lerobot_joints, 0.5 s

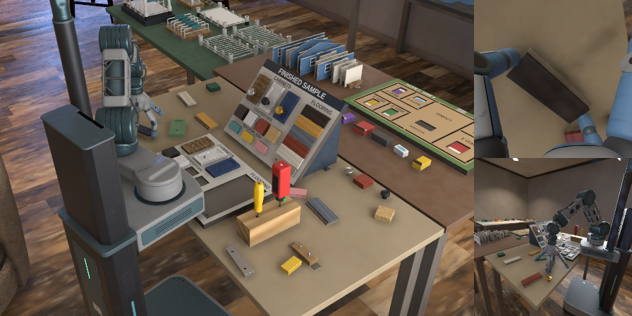R joints -96 49 34 105 0 41 -53, 307 456 29, 0 0 -100, -18 98 0, 114, tips 0 -67 157, 118 0 144, 0 66 157, -118 0 144. Torso joints 575. Base. Camera -657 -1077 1137, 57 59 -58, 71 -70 -1
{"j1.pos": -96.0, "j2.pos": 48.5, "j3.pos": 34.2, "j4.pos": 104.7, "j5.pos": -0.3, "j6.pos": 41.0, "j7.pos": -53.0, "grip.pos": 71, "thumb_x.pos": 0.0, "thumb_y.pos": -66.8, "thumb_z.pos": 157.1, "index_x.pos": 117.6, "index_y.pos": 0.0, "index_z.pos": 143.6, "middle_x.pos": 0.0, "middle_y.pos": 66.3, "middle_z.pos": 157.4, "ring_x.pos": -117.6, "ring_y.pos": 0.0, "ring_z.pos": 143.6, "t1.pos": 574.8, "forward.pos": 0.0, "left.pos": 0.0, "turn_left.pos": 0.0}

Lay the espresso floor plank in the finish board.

{"j1.pos": -92.5, "j2.pos": 56.4, "j3.pos": 20.5, "j4.pos": 118.2, "j5.pos": -0.3, "j6.pos": 41.0, "j7.pos": -62.0, "grip.pos": 62, "thumb_x.pos": 0.0, "thumb_y.pos": -62.4, "thumb_z.pos": 157.2, "index_x.pos": 109.0, "index_y.pos": 0.0, "index_z.pos": 149.1, "middle_x.pos": 0.0, "middle_y.pos": 59.3, "middle_z.pos": 157.4, "ring_x.pos": -109.0, "ring_y.pos": 0.0, "ring_z.pos": 149.1, "t1.pos": 574.8, "forward.pos": 0.1, "left.pos": 0.0, "turn_left.pos": 0.0}
